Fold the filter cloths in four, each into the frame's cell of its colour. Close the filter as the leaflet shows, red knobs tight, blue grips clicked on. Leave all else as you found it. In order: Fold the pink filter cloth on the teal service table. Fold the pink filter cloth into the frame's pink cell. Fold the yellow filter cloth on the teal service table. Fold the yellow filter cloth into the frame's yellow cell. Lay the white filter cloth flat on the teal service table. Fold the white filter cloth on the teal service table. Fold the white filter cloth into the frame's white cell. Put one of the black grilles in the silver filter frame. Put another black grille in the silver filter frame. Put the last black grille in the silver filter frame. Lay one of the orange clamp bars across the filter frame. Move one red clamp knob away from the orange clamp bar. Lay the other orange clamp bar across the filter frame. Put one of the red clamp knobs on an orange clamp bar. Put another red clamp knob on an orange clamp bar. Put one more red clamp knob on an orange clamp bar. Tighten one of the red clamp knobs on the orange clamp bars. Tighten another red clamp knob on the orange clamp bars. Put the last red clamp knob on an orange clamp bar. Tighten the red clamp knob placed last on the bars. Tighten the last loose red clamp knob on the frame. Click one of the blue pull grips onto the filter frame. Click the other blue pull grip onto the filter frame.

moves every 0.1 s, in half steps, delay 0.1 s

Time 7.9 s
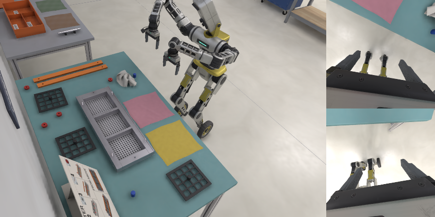C546 R504781683500600500430500572110e521715752 L539778605500600500431500572110e607735583

hold
B500500503
B500500512
B500500524
R501500498 L501500498 B500500535
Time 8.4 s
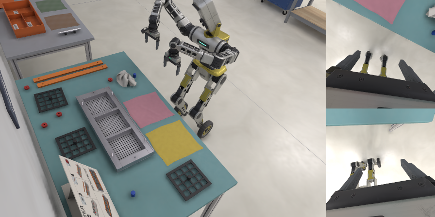C546 R504781679500600500428500569110e519715748 L542778602500600500428500569110e611735582

B500500546
R501500498 L501500498 B500500555
L503500499 B500500563
R501500498 B500500569
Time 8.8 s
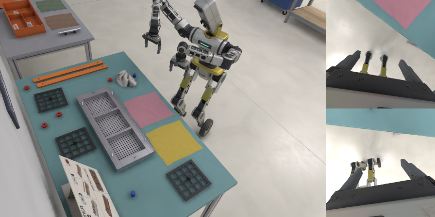C546 R507781660500600500418500557110e511715731 L557778591500600500418500557110e628735582

B500500574
L500500500 B500500577
B500500578
B500500577
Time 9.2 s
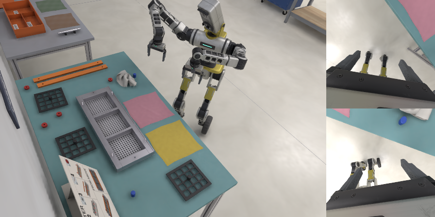C546 R517781635500600500407500537110e504715705 L581778579500600500407500537110e652735586

B500500574
B500500569
B500500563
B500500555
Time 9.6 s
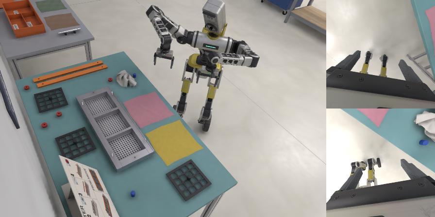C546 R530781614500600500401500516110e503715680 L605778573500600500401500516110e673735595

B500500546
B500500535
R498500501 L498500501 B500500524
B500500512
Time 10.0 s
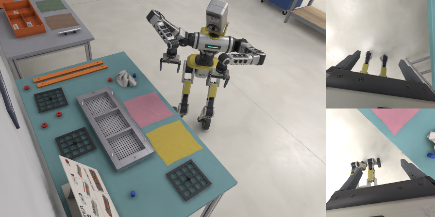C546 R539781604500600500400500505110e504715667 L618778572500600500400500505110e683735602

R496500502 L496500500 B502500503
R498500501 L497500499 B509500500
B519500500
B528500500
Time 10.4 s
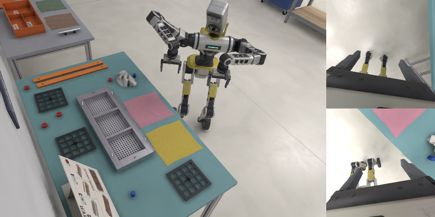C546 R539780601500600500400500505110e504715663 L618777569500600500400500505110e683735598

B537500500
B545500500
B551500500
B557500500
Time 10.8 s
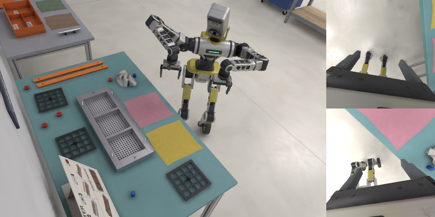C546 R538780582500600500400500505110e503715644 L617778550500600500400500505110e682735580

B562500500
B566500500
B568500500
B569500500
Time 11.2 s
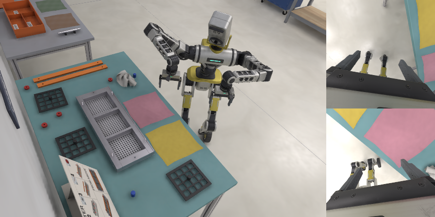C546 R537781554500600500400500505110e502715616 L616778522500600500400500505110e680735552

B569500500
B568500500
B565500500
B561500500
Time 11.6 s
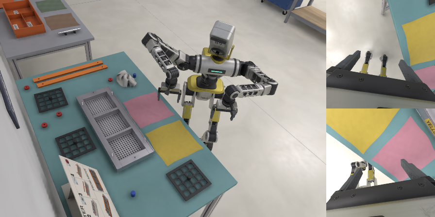C546 R535781524500600500400500505110e501715586 L614778492500600500400500505110e679735522

B556500500
B550500500
B543500500
B535500500
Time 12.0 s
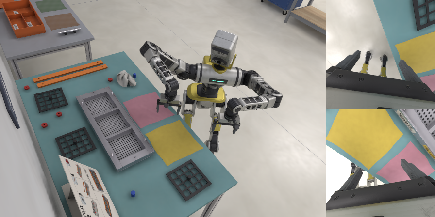C546 R534781502500600500400500505110e500715564 L613778470500600500400500505110e678735500

B527500500
B518500500
B509500500
B502500496
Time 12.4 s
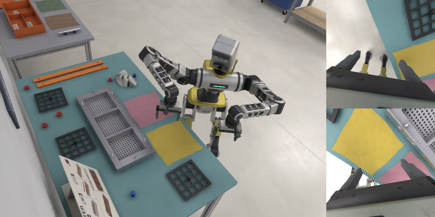C546 R534781493500600500400500505110e499715556 L613778461500600500400500505110e678735491

B499500489
B499500479
R498500501 B500500469
L498500501 B501500459
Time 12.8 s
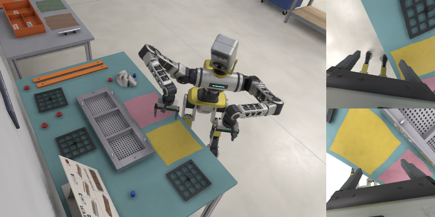C546 R529780499500600500401500510110e498715563 L606778462500600500401500511110e672735488

B501500450
B500500443
R498500501 L497500499 B500500436
B500500430
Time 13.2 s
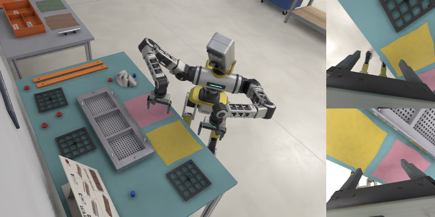C546 R517780514500600500404500527110e497715583 L587778465500600500404500527110e656735480

B500500426
B500500423
R501500501 B500500420
B500500419
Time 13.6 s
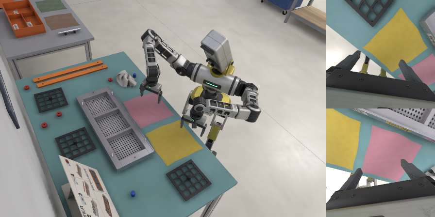C546 R505781539500600500413500548110e502716610 L561778475500600500413500549110e633735473

B500500420
B500500423
B500500426
B500500430
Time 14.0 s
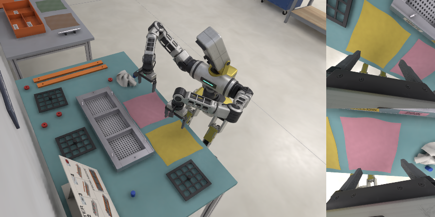C546 R499781566500600500426500568110e513716636 L539778490500600500426500568110e608735472

B500500435
B500500442
B500500450
B500500459
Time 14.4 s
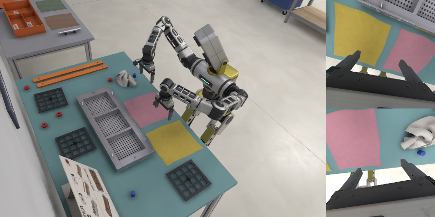C546 R499781586500600500440500580110e525716653 L525778505500600500440500580110e589735475

R500500498 L502500499 B500500468
B500500477
B500500487
R498500498 L500500498
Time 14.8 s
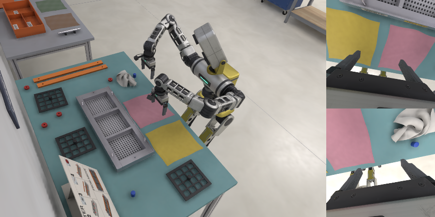C546 R500781595500600500446500584110e531715659 L520778512500600500446500584110e582735477

hold
hold
hold
hold
E507502
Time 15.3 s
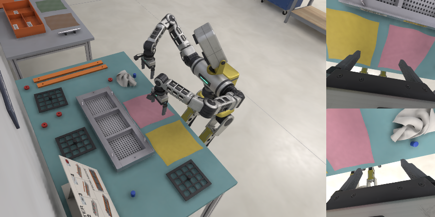C546 R500781594500600500446500584110e530715659 L520778512500600500446500584110e582735477

E529509
E558517
E581524
E584524
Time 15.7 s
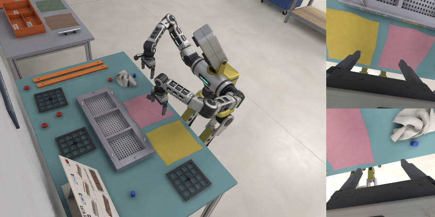C546 R500781595500600500446500584110e530715659 L520778512500600500446500584110e582735477

E564519
hold
hold
hold
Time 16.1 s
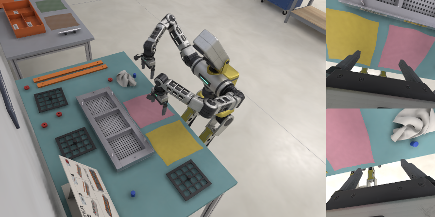C546 R500781595500600500446500584110e530715659 L520778512500600500446500584110e582735477

hold
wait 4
R501500498497504498500
R502498494491510496500
R502496489484516495500e507506512
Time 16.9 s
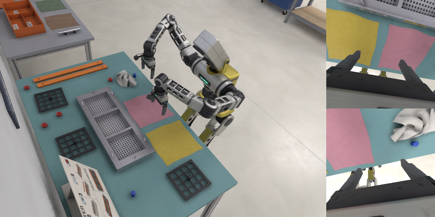C546 R500781594501600498447502585110e530716660 L520778512500600500446500584110e582735477

R503494485481522493500e509506515
R504490479476530489500e509514523
R504488476469536485500e510522528
R502482471463540481500e513526532
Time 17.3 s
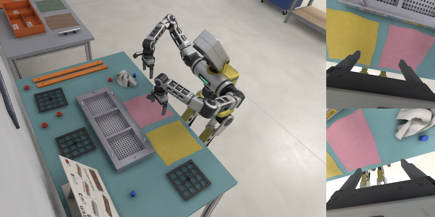C546 R501779590506598482465519592110e532719665 L520778512500600500446500584110e582735477

R499472464459544476500e512530534
R494464461453550470500e512536534
R489456457449554465500e511544535
R483444456444556457500e509548534
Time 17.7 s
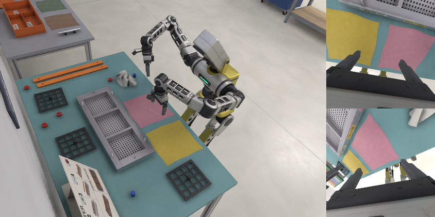C546 R500772583512584448505552585110e535727672 L520778512500600500446500584110e582735477

R475432458441558448500e507552530
R467424462438556441500e503560528
R458418468436554433500e498566522
R450412475434550422500
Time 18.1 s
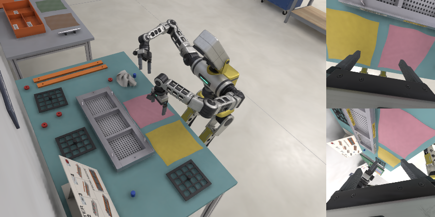C546 R494757574508548413560568543110e536739678 L520778512500600500446500584110e582735477

R440412483432544413500
R430418491432538406500e480574501
R423428493432530399500e472574492
R420440491432520392500e465570480
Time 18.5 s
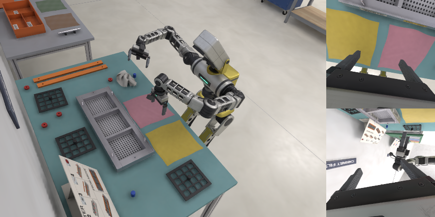C546 R481739571492498400598519492110e532754678 L520778512500600500446500584110e582735477

R417460485435512387500e459562471
R419476474440504383500e456552462
R427492458445494382500e450542451
R439512437451488380500e447532442
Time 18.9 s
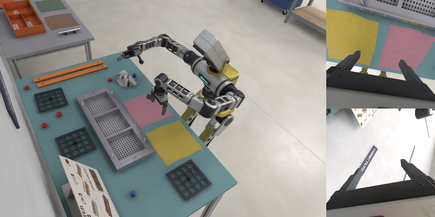C546 R463731566469469410575434497110e522766670 L520778512500600500446500584110e582735477

R453526418460484381500
R476536401469480385500
R494540391480482394500
R512544389493486407500e456482429
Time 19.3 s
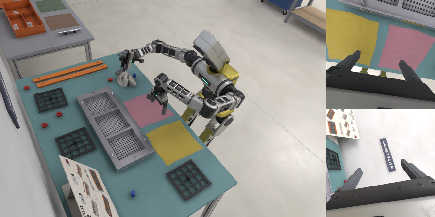C546 R455737547456479413497403525110e511768654 L520778512500600500446500584110e582735477

R527542396506490421500e460462429
R534540407515496433500e467452433
R535550420523502439500e472448437
R523568446531512434500e481444440 Le501496498
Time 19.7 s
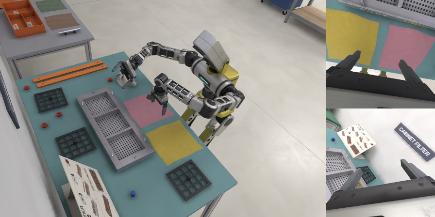C546 R461747525457509410443420520110e503759640 L520778512500600500446500584110e582735477

R503590481536526426500e488446449
R486604515538538422500e494450461
R485604542537546424500e499452468
R490592560537550431500e502458475
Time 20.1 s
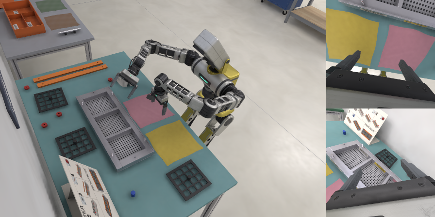C546 R461767523457555428412457520110e502748631 L520778512500600500446500584110e582735477

R498574570536550437500e504458479
R506558573534550443500e504464479
R514540571531548451500e504468479
R519524567530544457500e506468483
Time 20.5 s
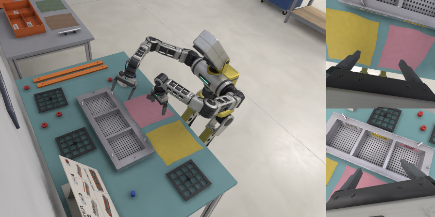C546 R461782538469587461413490548110e503740626 L520778512500600500446500584110e582735477

R521512563527540462500e505472484
R523504557525538469500e507472485
R521498549522534474500e507474485
R519494541520528477500e507480490
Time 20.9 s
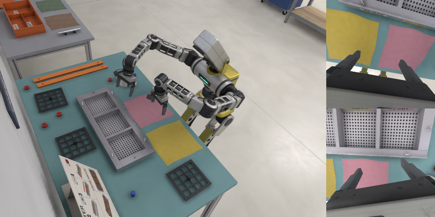C546 R466784551486598486430500571110e504734624 L520778512500600500446500584110e582735477

R518492535515524481500e504482491
R515492529513518484500e504486493
R510492521509514489500e503490495
R507494512506510494500
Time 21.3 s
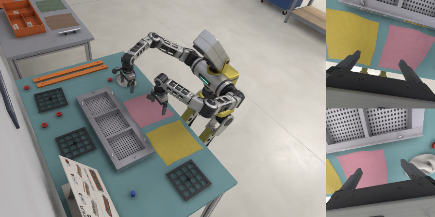C546 R469782558498600498443501582110e505731622 L520778512500600500446500584110e582735477

R504496505504504498500
hold
R500500500
R500500500500500500500
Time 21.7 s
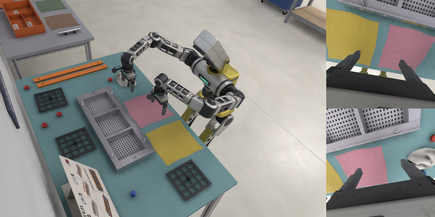C546 R470781559500600500445500584110e505731622 L520778512500600500446500584110e582735477

hold
R499502497500500500495 L507502507500500500495
R502506489 L524506522
R505512482500500500491 L539512542500500500486
R506518475 L550518559
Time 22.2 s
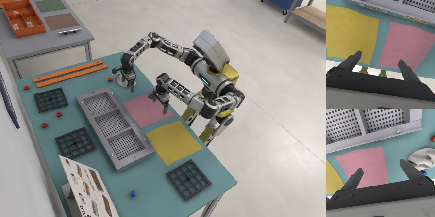C546 R470783557500600500445500584096e505731620 L525779516500600500446500584096e583735475

R507522471500500500492 L554526568500500500492
R509526468 L547530571
R510528466500500500491 L538532567501500498491
R513532465 L524534563
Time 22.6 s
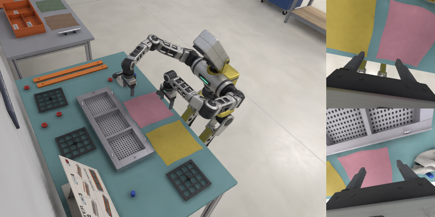C546 R472788551500600500445500584079e504733615 L535785531500600500446500584079e582736477

R514534464500500500492 L513538558500498500492
R515536462e501508472 L504542557
R517540463498500499491e499510468 L495546559500500500491
R518544461 L489550562
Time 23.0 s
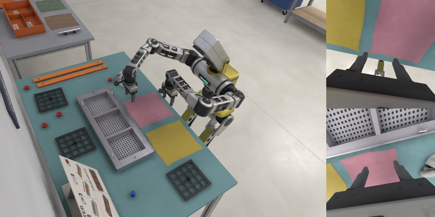C546 R475796543500600500445500584062e504736608 L536794544500600499445500583062e575739484

R519548460500500500491 L482554565500500500491
R522552459 L476558563
R520548461500500500497 L475556558502500501497
R516538472 L479544544
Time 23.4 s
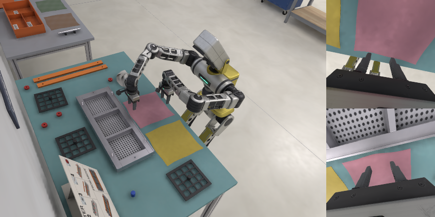C546 R480807534501600500445500584050e504741601 L531806557500600499445500583050e567745495

R511524483 L485526526
R504510493 L492510512
hold
L500500500
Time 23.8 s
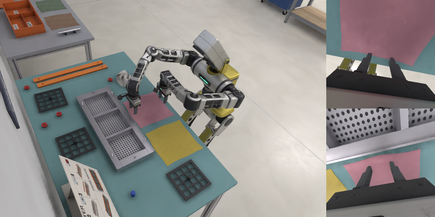C546 R481810532501600500445500584050e504743599 L529810561500600500445500583050e565747499

hold
R500502500 L500502500
R500506500 L500508500
R500512500 L499512502
R498516499 L499516502
R498520499 L499520502
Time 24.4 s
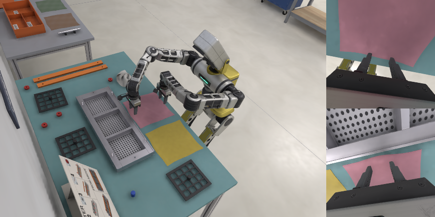C546 R481812532501600500445500584050e504744599 L529812561500600500445500583050e565748499

R500522500 L499520502
R500520500e501502498 L499518502
R500514500 L501514503
R500506500 L502508501
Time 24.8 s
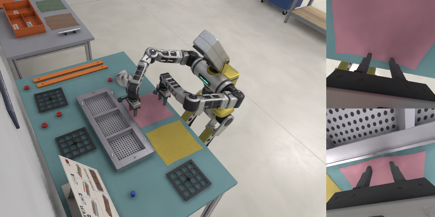C546 R481816532501600500445500584050e504745598 L529816562500600500445500583050e565750500

R500504500 L500504500
hold
hold
hold
